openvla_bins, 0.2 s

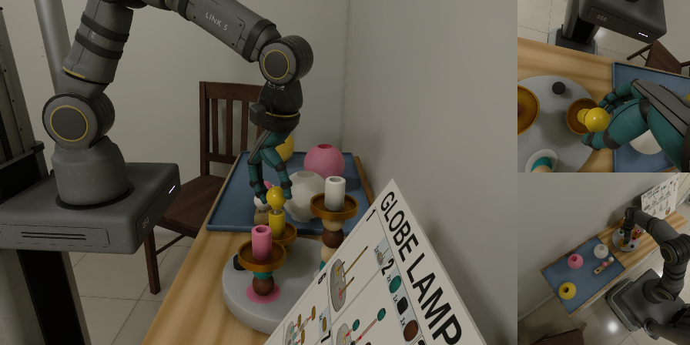R 28 37 634, 32 95 4, -58 17 79, 44, tips 13 11 105, 17 67 105, 3 68 105. Base. Camera 410, -3 -93 -38

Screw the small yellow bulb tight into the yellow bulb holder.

128 128 128 128 127 127 140 128 128 128 128 128 128 128 128 128 128 128 128
